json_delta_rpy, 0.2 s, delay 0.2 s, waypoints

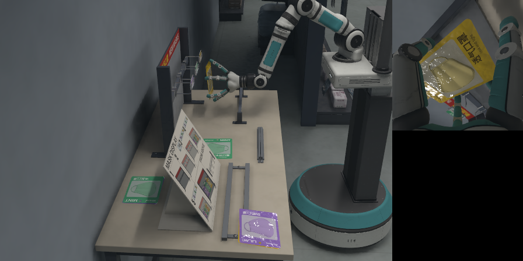R 764 145 168, 99 -14 -7, 14 99 7, 139, tips 0 -78 147, 105 -34 136, 45 62 147, -45 63 147, -105 -34 136. Base. Camera 702 2257 1057, 6 -87 -48, -100 -4 -5

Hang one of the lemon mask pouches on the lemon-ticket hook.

{"arm": {"position": {"x": 14.1, "y": -1.4, "z": -4.0}, "rotation": {"roll": -4.1, "pitch": -3.5, "yaw": 3.8}, "grip": 0.86, "thumb": {"thumb_x": 0.0, "thumb_y": 2.0, "thumb_z": 0.3}, "index": {"index_x": 0.0, "index_y": 0.1, "index_z": 0.1}, "middle": {"middle_x": -0.2, "middle_y": -0.2, "middle_z": 0.2}, "ring": {"ring_x": 1.0, "ring_y": -2.4, "ring_z": 0.6}, "little": {"little_x": 0.3, "little_y": 0.1, "little_z": 0.2}}, "base": {"forward": -0.2, "left": -0.3, "turn_left": 0.0}}
